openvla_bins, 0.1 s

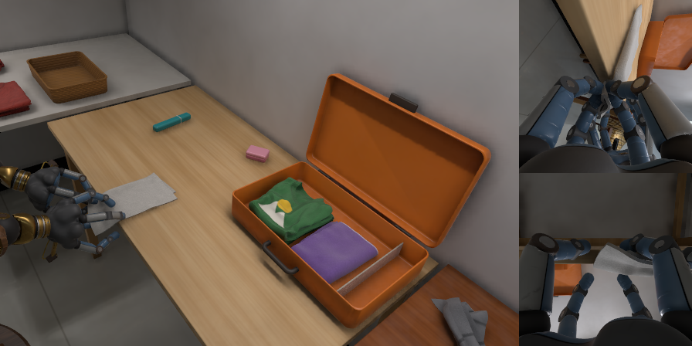R -427 134 1158, 64 -1 77, -20 -97 16, 70, tips 0 -45 178, 44 0 179, 0 44 179, -44 0 179. L -503 87 1210, 87 33 36, 27 -94 20, 5, tips 0 13 176, 14 -3 175, 3 -12 175, -12 4 176. Base. Camera 850, 8 -79 -61

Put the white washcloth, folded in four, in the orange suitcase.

127 128 127 128 127 127 81 128 129 128 127 128 128 128 127 128 129 128 128 128 128 128 128 128 128 0 128 128 128 128 128 128 128 128 128 128 128 128 128 128 128
